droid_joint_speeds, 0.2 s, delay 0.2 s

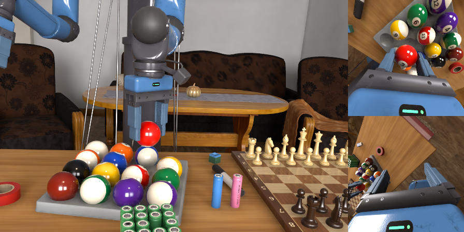R joints -14 -3 116 9 -85 -157, 488 -82 217, 42 26 -87, -7 -95 -31, 94. L joints 21 3 95 0 -98 -135, 432 354 112, -1 1 -100, 91 -41 -1, 56. Torso joints 802. Base. Camera 1005 691 316, -87 -42 -24, -45 89 5

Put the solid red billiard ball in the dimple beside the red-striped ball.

[0.01, 0.02, -0.03, 0.00, 0.00, -0.01, 0.00, -0.02, 0.02, -0.08, 0.00, 0.05, 0.02, 0.51, 0.000, 0.000, 0.000, 0.00]
